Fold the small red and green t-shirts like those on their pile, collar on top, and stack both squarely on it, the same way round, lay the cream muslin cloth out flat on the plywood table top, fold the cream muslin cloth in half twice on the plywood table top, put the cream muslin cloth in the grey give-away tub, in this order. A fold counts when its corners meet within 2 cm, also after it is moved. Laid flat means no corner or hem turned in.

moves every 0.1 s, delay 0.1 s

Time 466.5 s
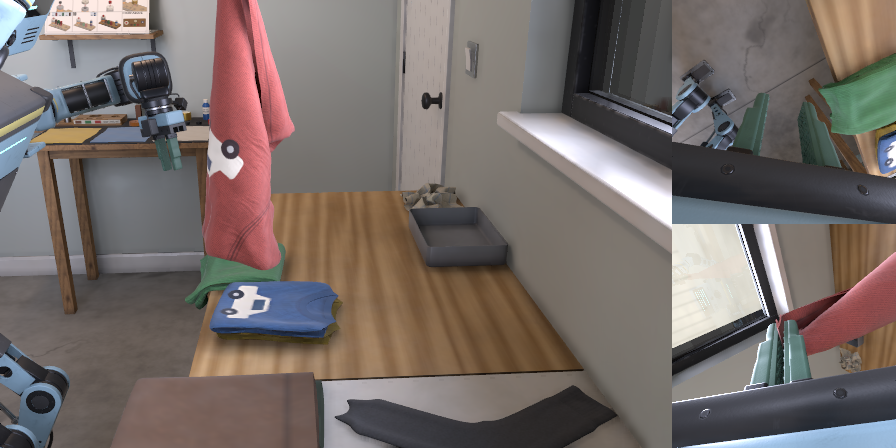C522 R465500496584553505447585497003e378530466 L405612615518598487577478440029e360574689

hold
hold
hold
hold
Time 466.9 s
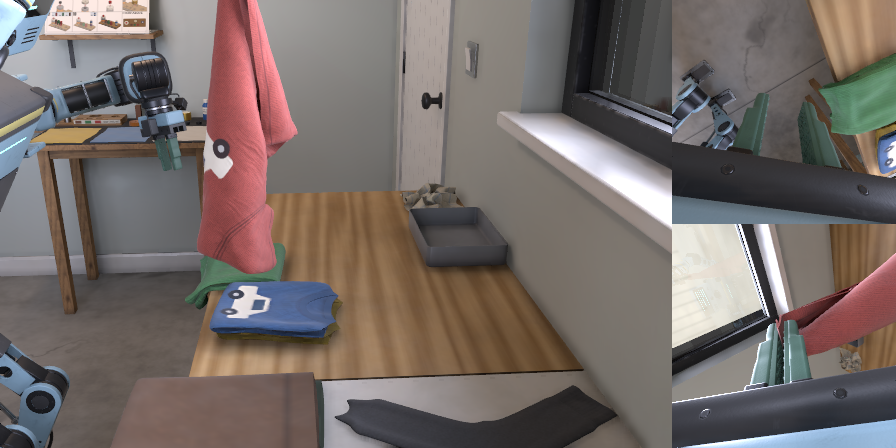C522 R465500496584553505447585497003e378530466 L405612615518598487577478440029e360574689

hold
hold
hold
hold
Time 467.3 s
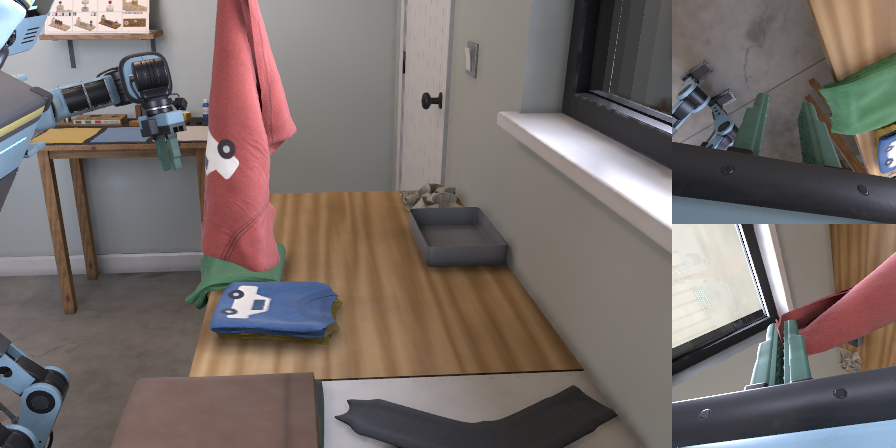C522 R465500496584553505447585497003e378530466 L405612615518598487577478440029e360574689

hold
hold
hold
hold
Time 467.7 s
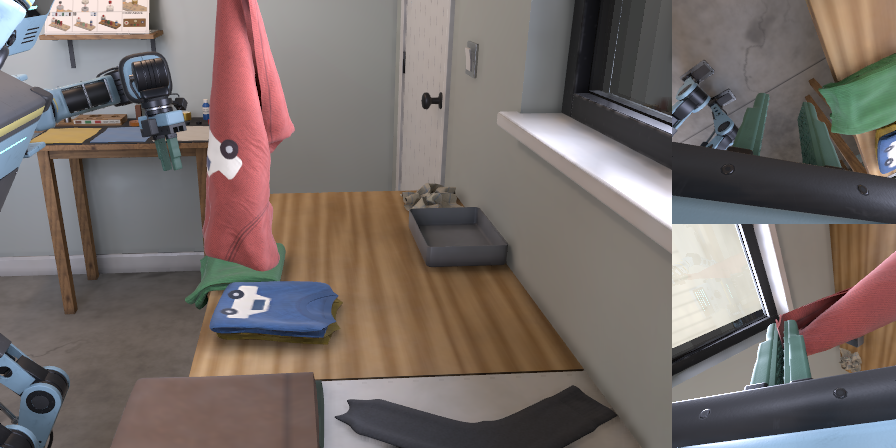C522 R465500496584553505447585497003e378530466 L405612615518598487577478440029e360574689

hold
hold
hold
hold
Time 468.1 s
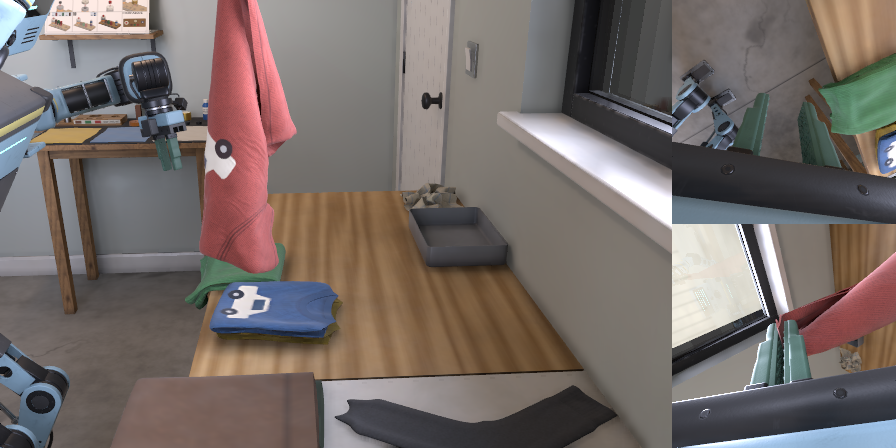C522 R465500496584553505447585497003e378530466 L405612615518598487577478440029e360574689

hold
hold
hold
hold
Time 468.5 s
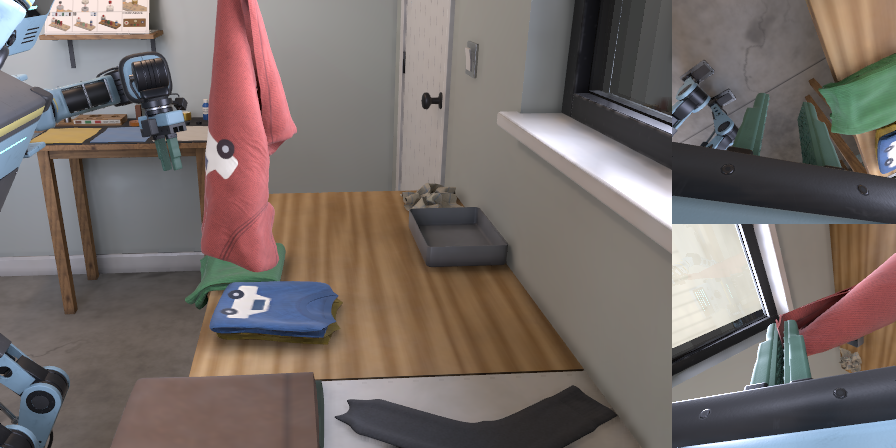C522 R465500496584553505447585497003e378530466 L405612615518598487577478440029e360574689

hold
hold
hold
hold
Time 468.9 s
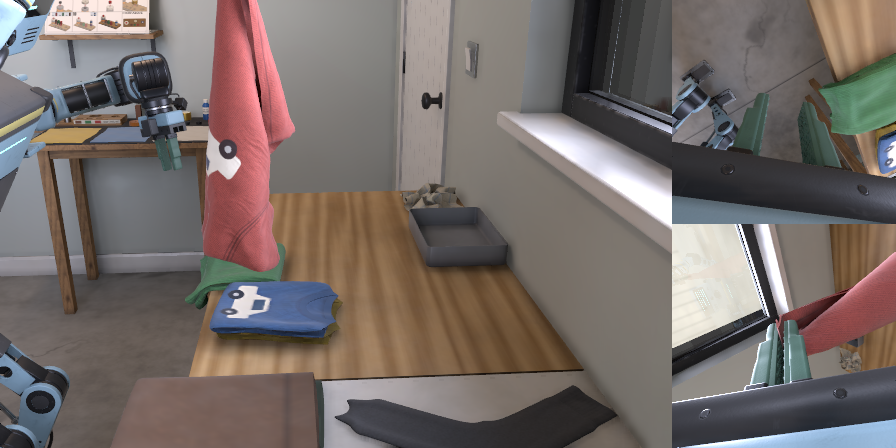C522 R465500496584553505447585497003e378530466 L405612615518598487577478440029e360574689

hold
hold
hold
hold
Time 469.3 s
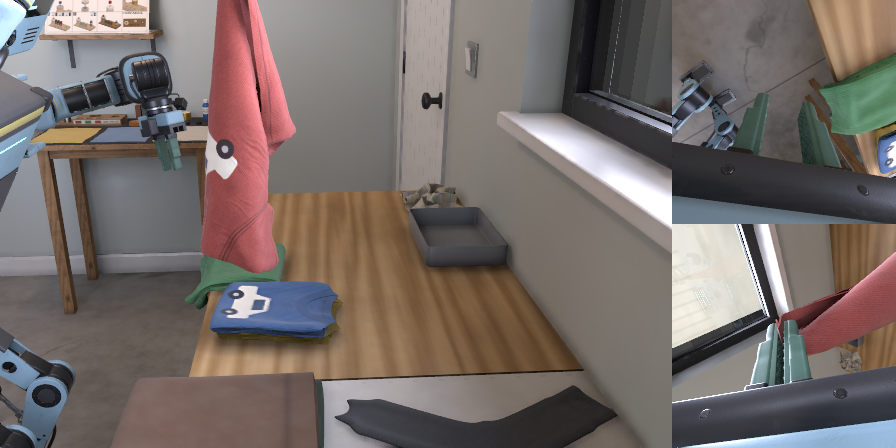C522 R465500496584553505447585497003e378530466 L405612615518598487577478440029e360574689

hold
hold
B502503500
B505507500
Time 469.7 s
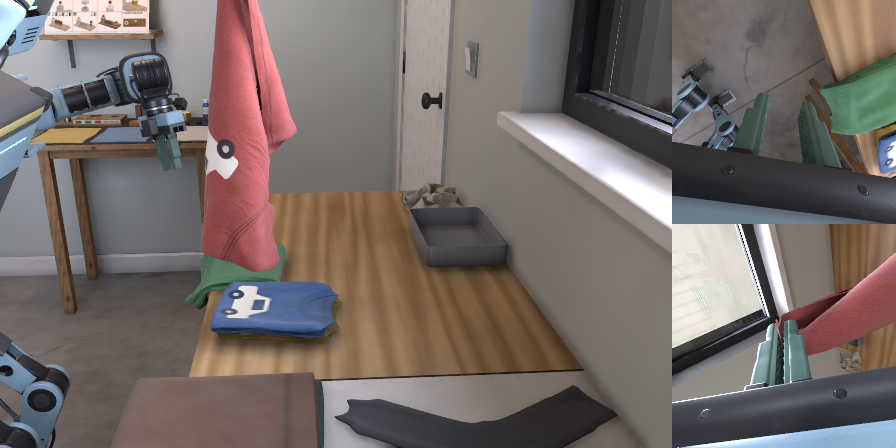C522 R465500496584553505447585498003e378530466 L405612616518598487577478440029e360574689

B508511500
B511514500
B513518500
B515522500
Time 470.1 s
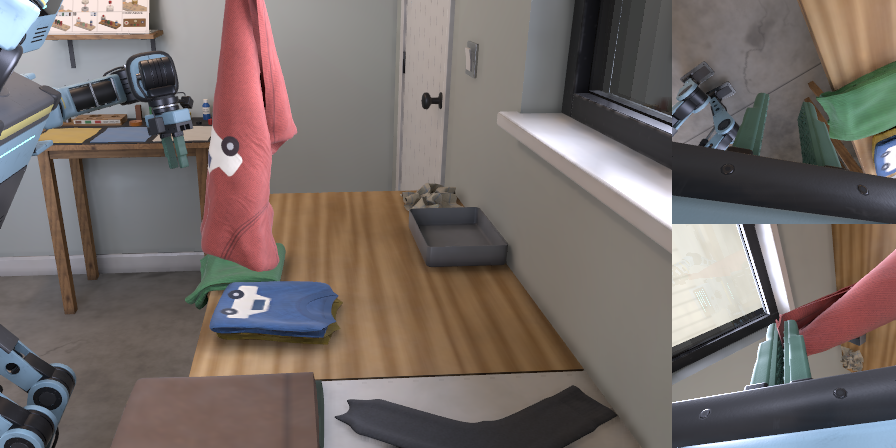C522 R469500502584553505447585497003e382530473 L410612622518598487577478440029e364574695

B517525501
B520528501
B522531500
B523533500
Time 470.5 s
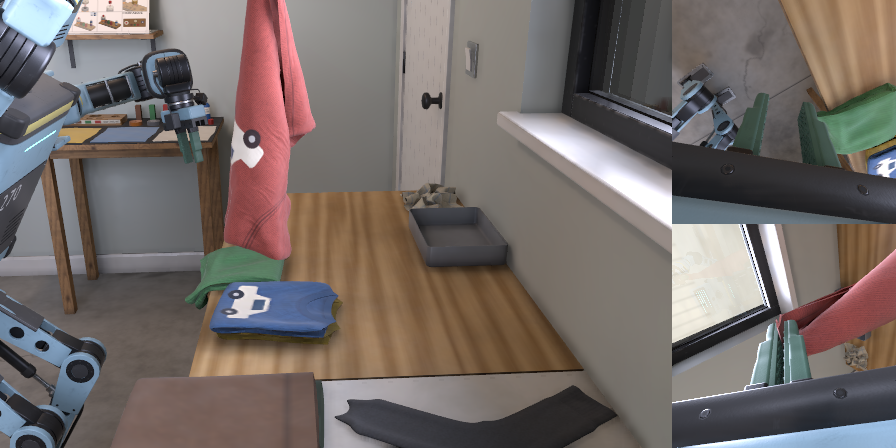C522 R477500515584553505447585497003e390530485 L417612634518598487577478440029e371574708

B524534501
B526536501
B527537500
B527538500
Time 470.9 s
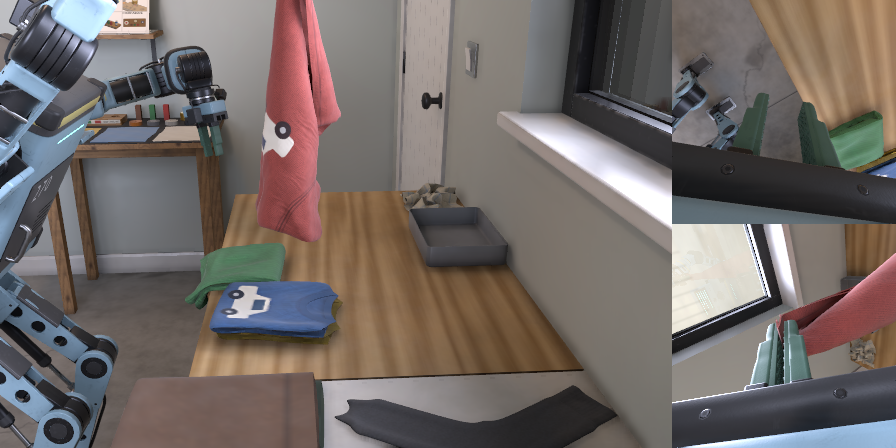C522 R487500532584553505447585497003e400530501 L427612651518598487577478441029e381574724

B527539500
B527539501
B527538501
B527537501
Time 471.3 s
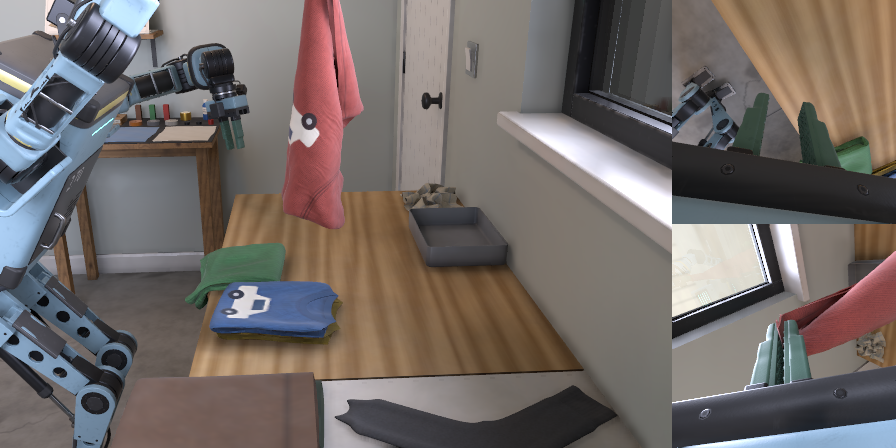C522 R498500550584553505447585497003e411530519 L438612669518598487578478441029e392574742

B526536500
B524534500
B523532500
B521530500
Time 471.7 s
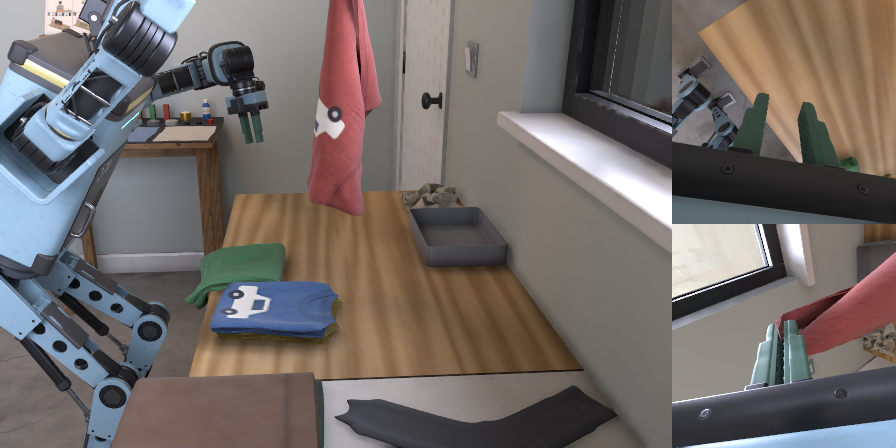C522 R509500567584553505447585497003e421530535 L449612686518598487578478441029e401574757

B519528500
B517525501
B515521501
B513517500
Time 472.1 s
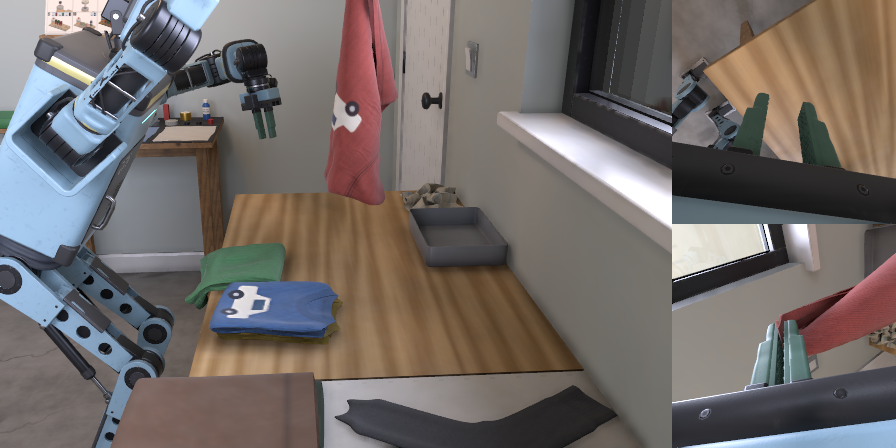C522 R515500577584553505447585497003e428530546 L454612696518598487578478441029e408574769

B510514500
B507511500
B504507500
hold
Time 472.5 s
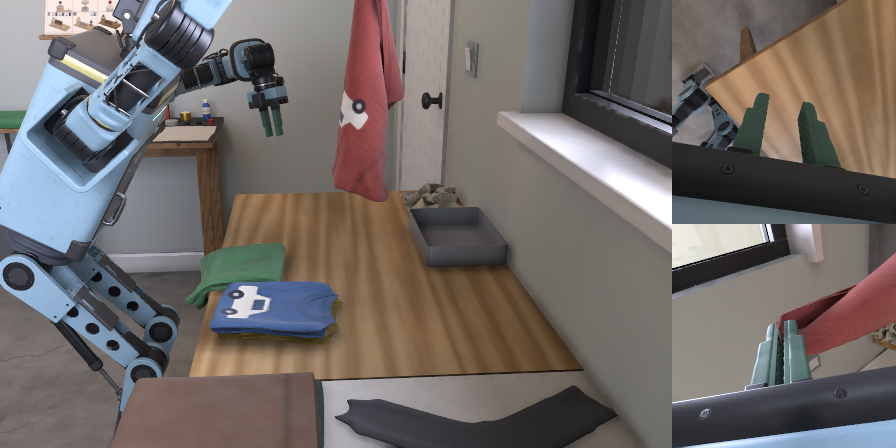C522 R518500582584553505447585497003e431530551 L458612701518598487578478441029e411574774

hold
hold
hold
hold
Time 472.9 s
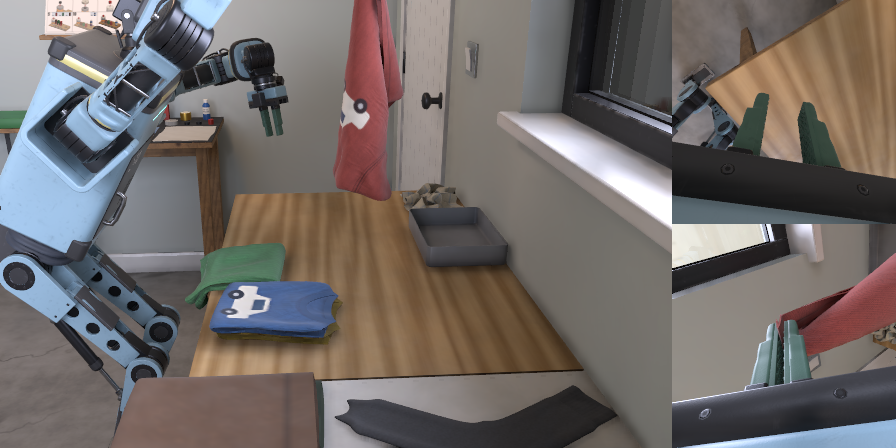C522 R518500582584553505447585497003e431530551 L457612701518598487578478441029e411574774

hold
hold
hold
hold
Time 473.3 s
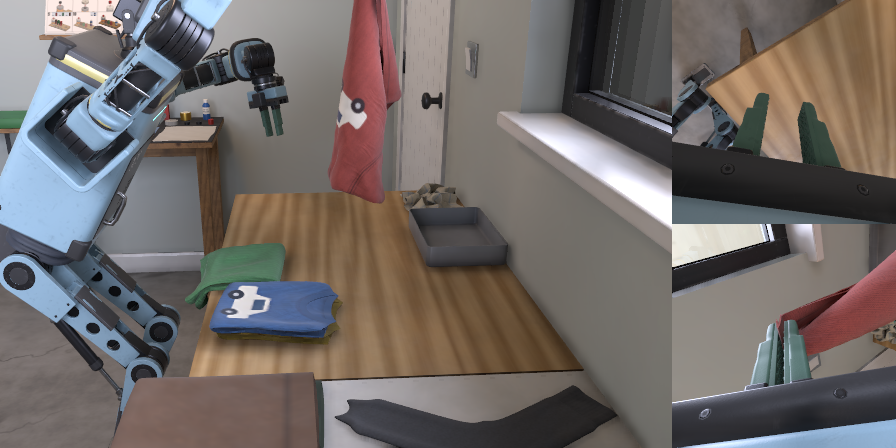C522 R518500582584553505447585497003e431530551 L457612701518598487578478441029e411574774

hold
hold
hold
hold
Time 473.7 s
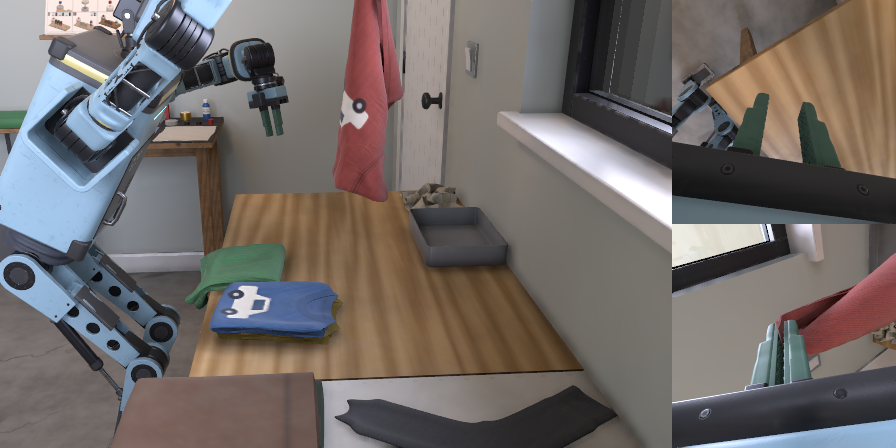C522 R518500582584553505447585497003e431530551 L457612701518598487578478441029e411574774

hold
hold
hold
hold
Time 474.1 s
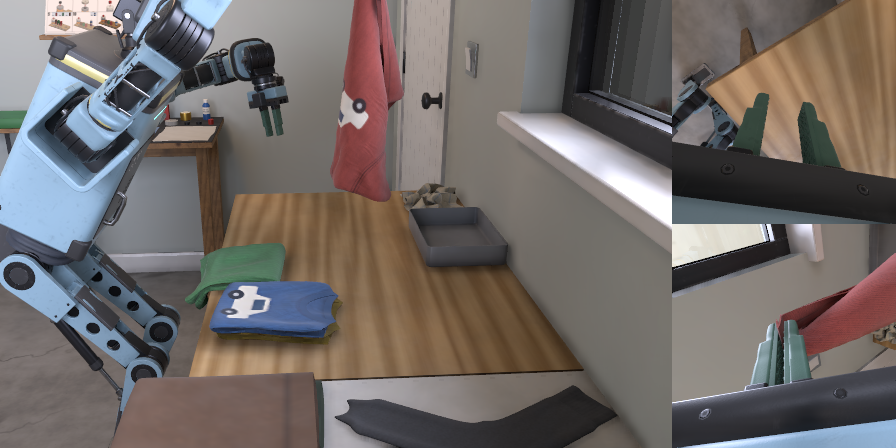C522 R518500582584553505447585497003e431530551 L457612701518598487578478441029e411574774

hold
hold
hold
hold
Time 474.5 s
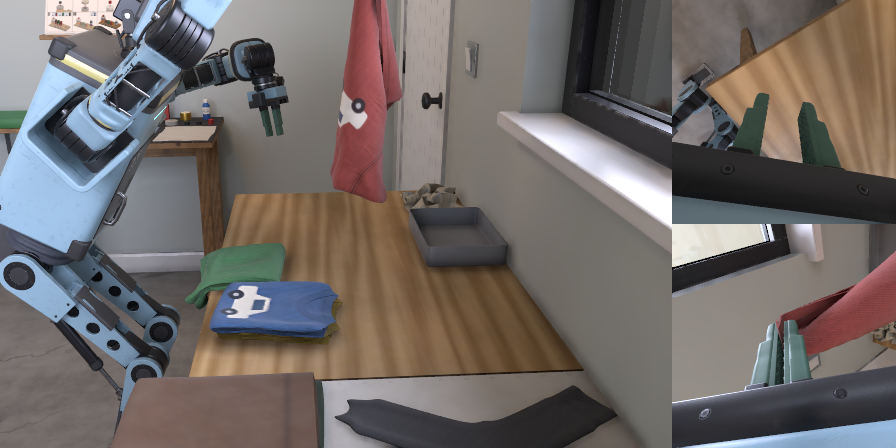C522 R518500582584553505447585497003e431530551 L457612701518598487578478441029e411574774

hold
hold
hold
hold
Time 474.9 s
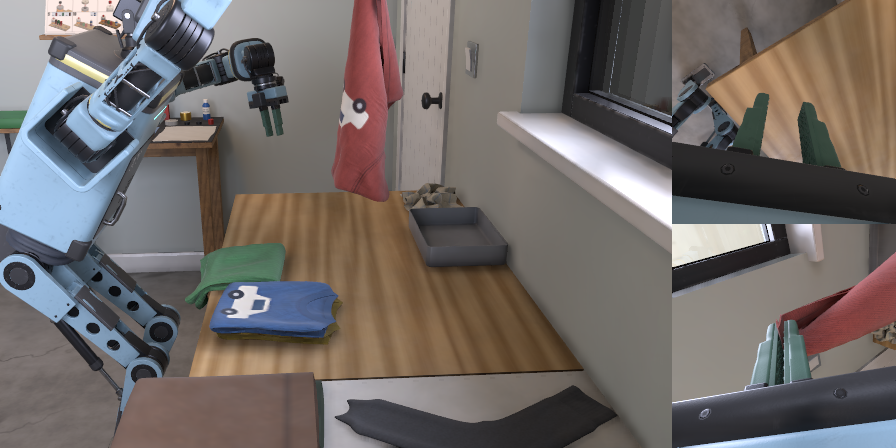C522 R518500582584553505447585497003e431530551 L457612701518598487578478441029e411574774

hold
hold
hold
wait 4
R499500504500497500500
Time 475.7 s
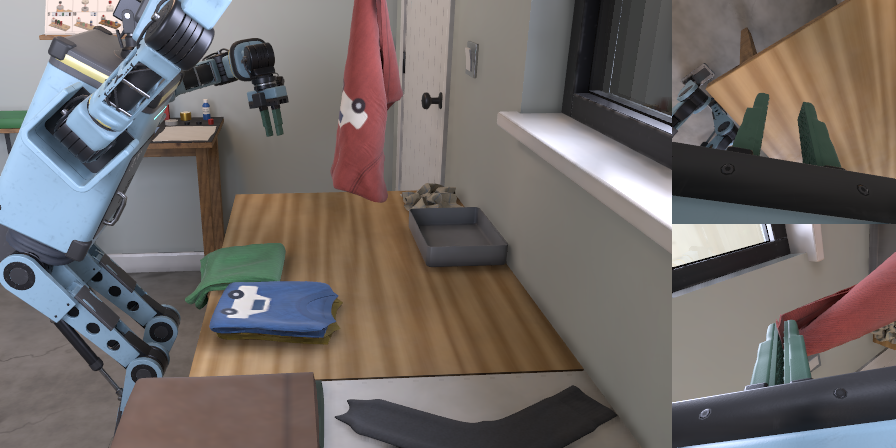C522 R518500582584553505447585497003e431530551 L457612701518598487578478441029e411574774

R498500509500494500500 L501500501500501500500
R498500511500492500500 L501499501500502500500
R499501511500492500500 L501499501
R498501512500492500500 L501499501500501500500
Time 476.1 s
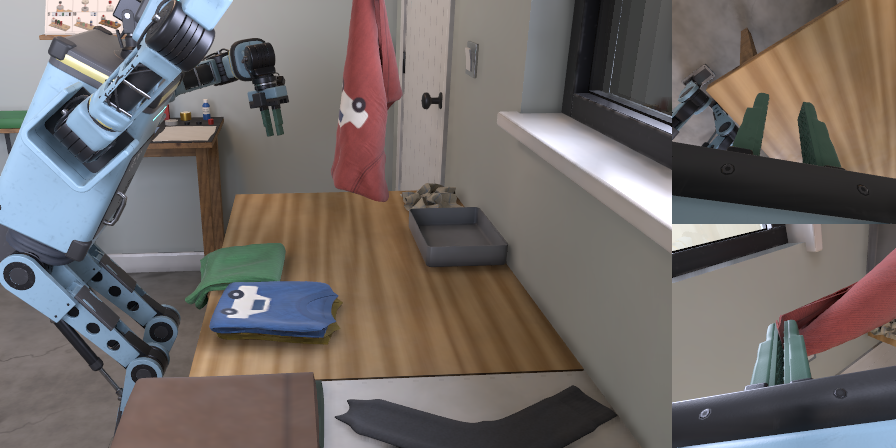C522 R517500586583554513447584492003e431531551 L458612701518598487577478440029e411574774

R498502513500491500500 L502500501500502500500
R498502514500491500500 L502500500500502500500
R498503513499491500500 L501499500500502500500
R497502514499490500500 L501499501
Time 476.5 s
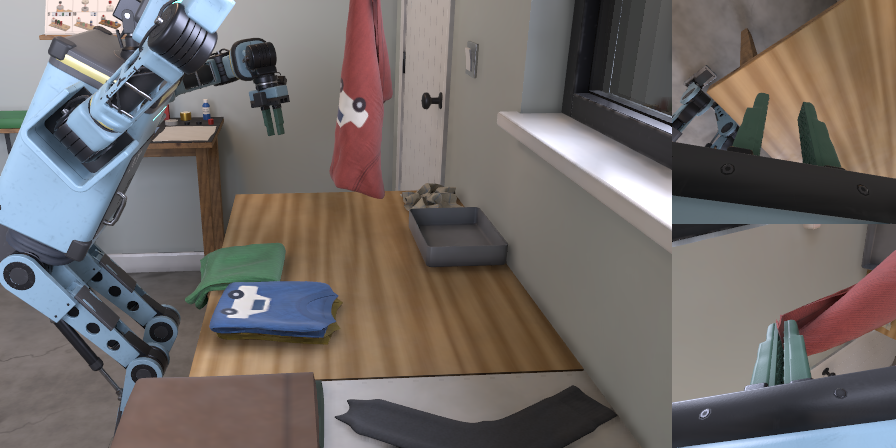C522 R516501591581554523448584486003e432532551 L458612701518598487575478438029e411574774

R497503515500490501500 L501499501500502501500
R497504516500490501500 L502500501500502501500
R497505516500489500500 L502500501500502500500
R497505517500489500500 L502499501500502500500
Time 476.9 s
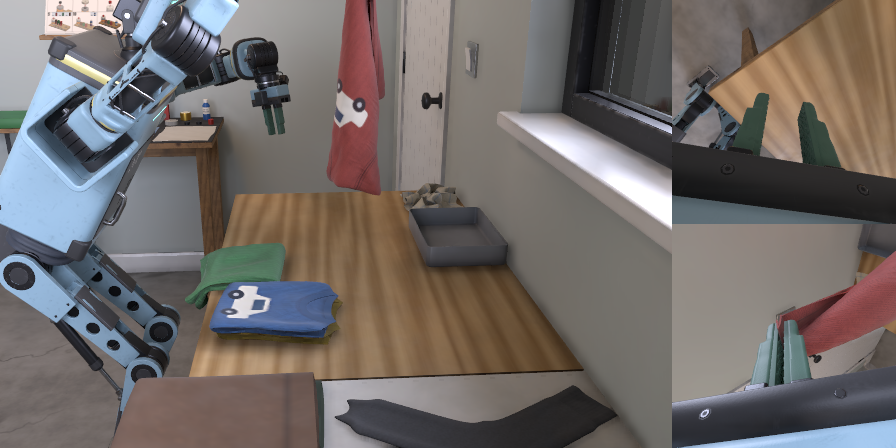C522 R515502598576555534450584477003e434533552 L459612702516598486573479436029e411574774

R497504517500489501500 L501499501500502500500
R497505518500488501500 L501499501500502500500
R496506518500488500500 L502499501500502500500
R496506518500488500500 L502499501500502500500
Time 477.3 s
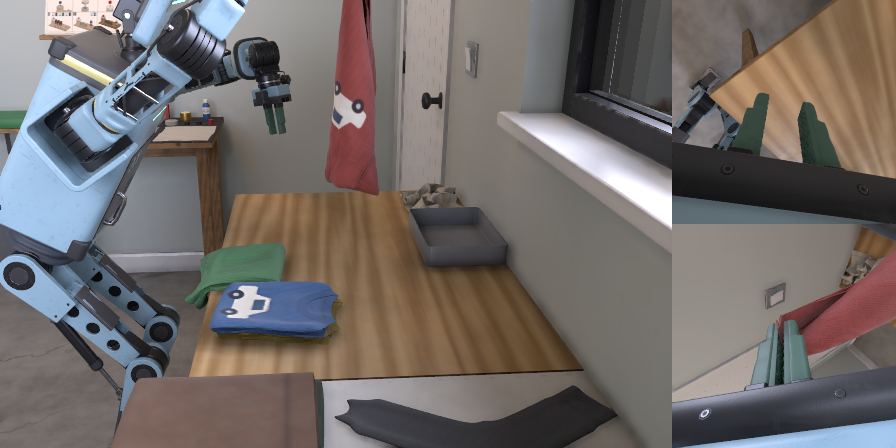C522 R514505605569555547454583469003e436535554 L460611702516598486571478433029e411574774

R496507519499488500500 L502499501500502500500
R496507521500488500500 L502500502500502500500
R496507522500487500500 L502500501500503501500
R496509522500487500500 L501499501501503501500
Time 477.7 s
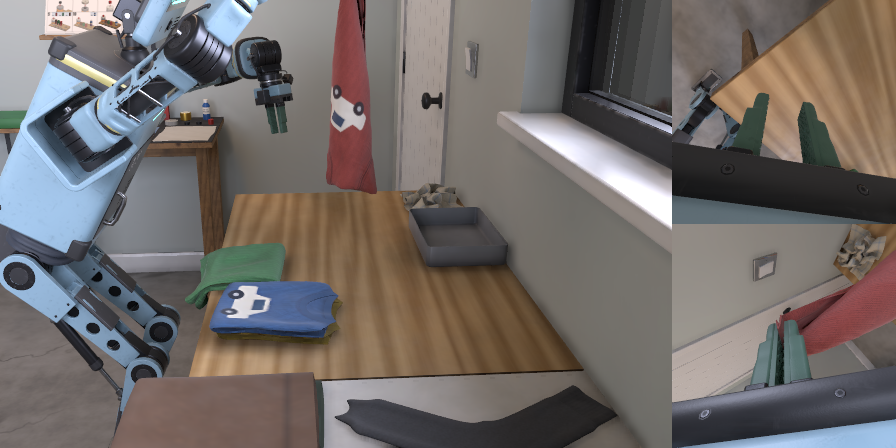C522 R512508614559555558460583461003e439537557 L461611703516598485569479431029e412575774

R496510525500487500500 L502499501501502500500
R496512526500487500500 L502499501500502500500
R496513527500486500500 L502499501499503500500
R496515527500486500500 L502499501500503500500
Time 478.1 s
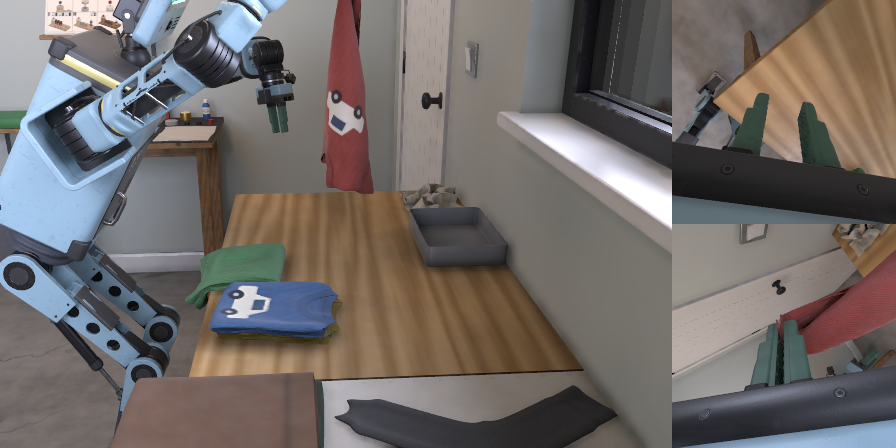C522 R511512625547556569469583454003e442540562 L461610703514598485567480428029e412575773

R496517526500486500500 L502499501500502500500
R495518523500486500500 L502499501500502500500
R495520521500486500500 L502499502500503500500
R494521517500487500500 L502499502500503500500
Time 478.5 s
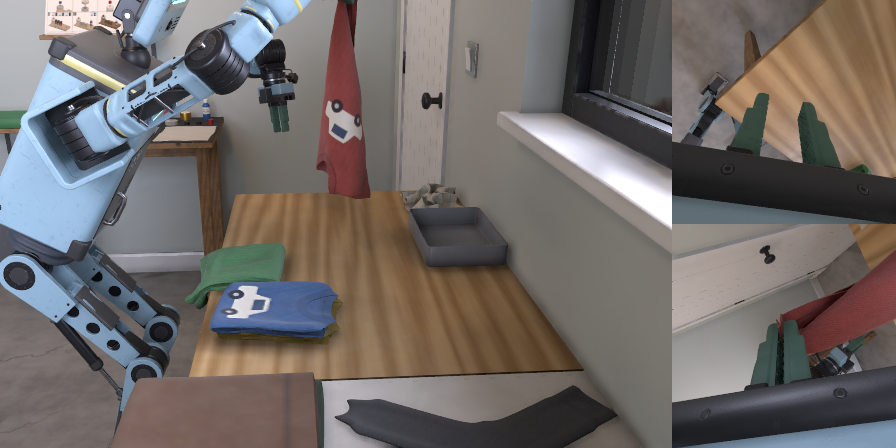C522 R509520636531556577479583448003e446545567 L462610704514598485564480426029e412575773

R493522512499487500500 L502499501500503500500
R490527509497489501500 L502499501
R489532506495491501500 L502499501500502501500
R487536505494491501500 L502499501500503501500
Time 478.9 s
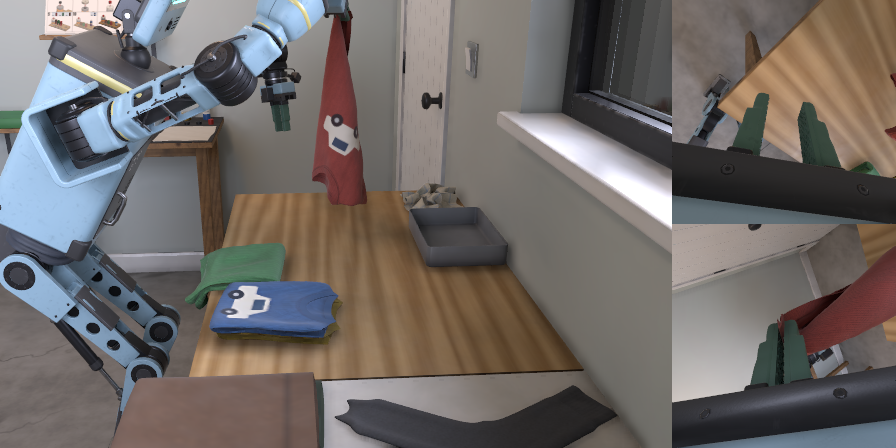C522 R505531641517558580488581443003e449553567 L463610704513598484561480424029e412575773

R485539504494491501500 L502499501500503500500
R483541503494491501500 L502499501500503500500
R482540502494491501500 L502499501500503500500
R482537500494493500500 L502499501501503500500
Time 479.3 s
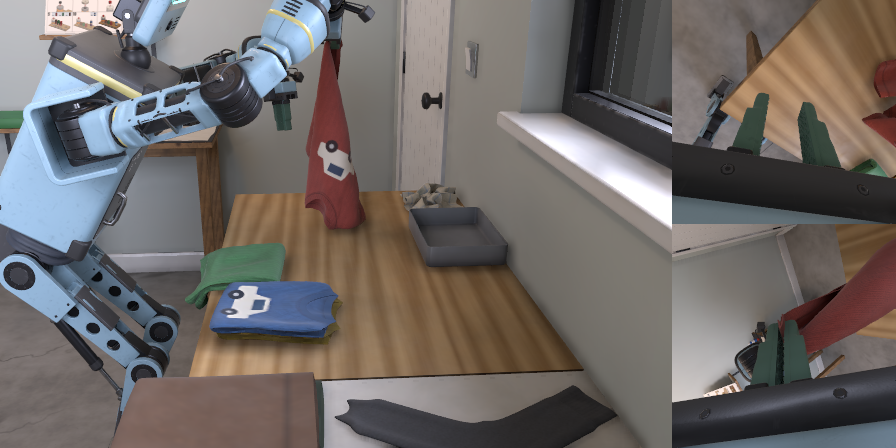C522 R499548643506565576495576435003e451563562 L464609705512598484558480421029e413575773

R481535500494495500500 L502499501501502500500
R480532499494496500500 L502499501500502500500
R479531498495497500500 L502499501500503500500
R477530497495498500500 L502500502500503500500
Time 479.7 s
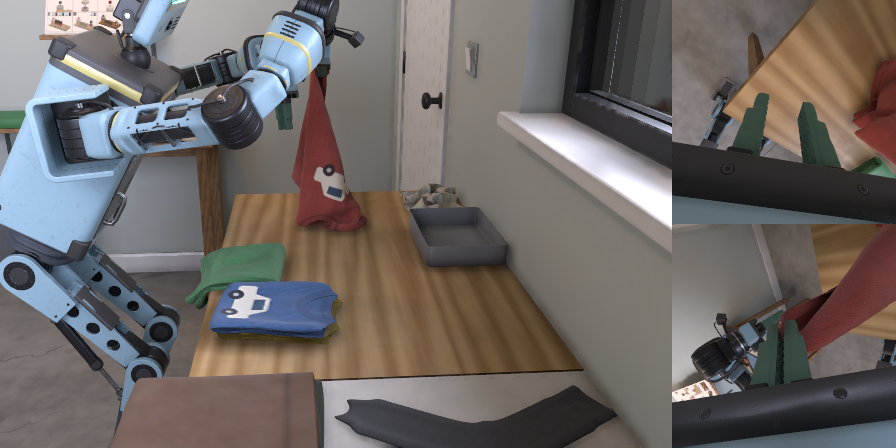C522 R491563643501571570500570429003e451571556 L465609705511598484555480419029e413575772

R476530497495498501500 L502499501500502501503
R475528497495497500500 L502499501500502501500
R475527497495497500500 L502499501500503500500
R475527497494498500500
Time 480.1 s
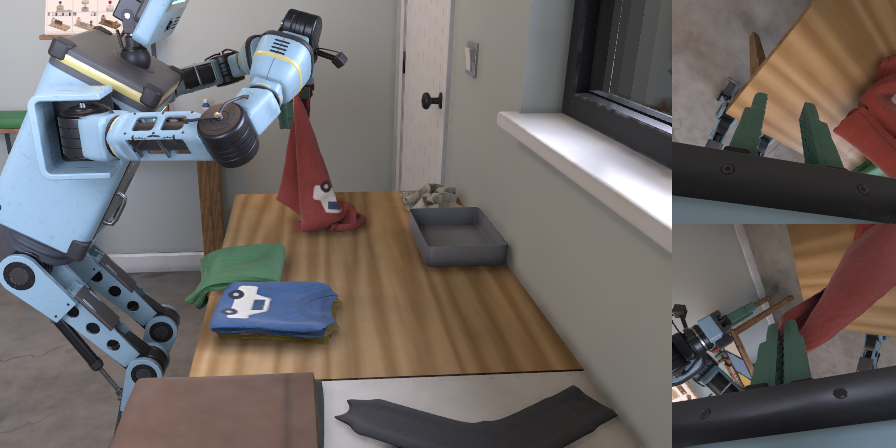C522 R480575642499576565502565424003e449578550 L466608706510598484552481417032e414575772

R475527497494498500500e495507487 L501499501500502500500
R476526496495498500500 L502499502500502500500
R477525496496498500500 L502499501500503500500
R478525497496499500500 L502499501
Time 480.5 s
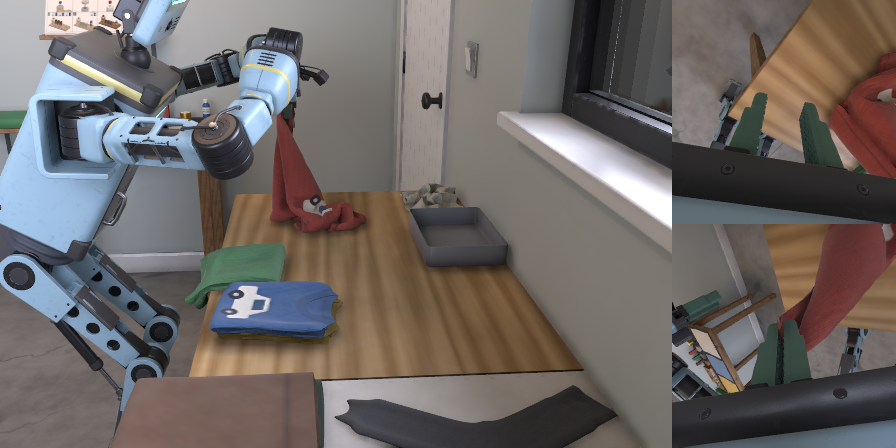C522 R469587641498581559504559419003e447582545 L467608706509598483549481415032e414575772

R479524497496499500500 L502500501500502501500
R479523497496499500500 L502499501500502500500
R479524497496500500500 L501499501500502500500
R480523497496500500500 L501499501500502500500
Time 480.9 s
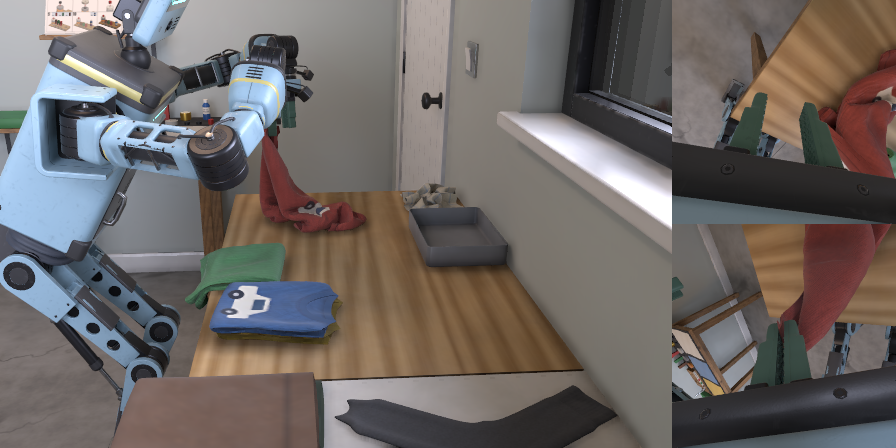C522 R460598639497584554506554416003e445586542 L468608707508598483546481413032e414575772

R481522497497500500500 L502499501500502500500
R481521497497500500500 L502500501500502500500
R481520497497500500500 L501500501500502500500
R482519497497500500500 L501499501500502500500
